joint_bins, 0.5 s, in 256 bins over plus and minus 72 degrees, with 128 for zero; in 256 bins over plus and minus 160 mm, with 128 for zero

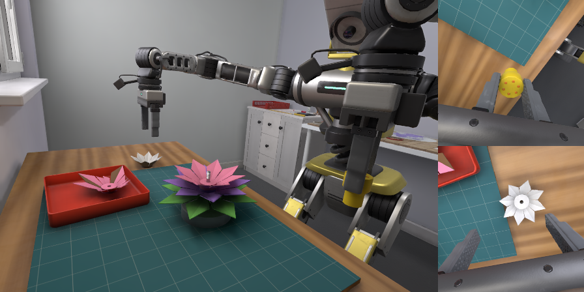R joints 109 63 -108 87 -81 89 -151, 470 -388 892, 1 0 -100, -12 -99 -1, 98. L joints 134 41 -130 103 -60 76 148, 433 209 943, 0 0 -100, -98 -19 0, 32. Torso joints 301. Base. Camera 768 326 1057, -61 -75 -26, -79 61 7

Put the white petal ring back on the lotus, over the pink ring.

115 131 126 125 123 114 122 227 128 128 128 128 128 128 128 3 128 128 128 128
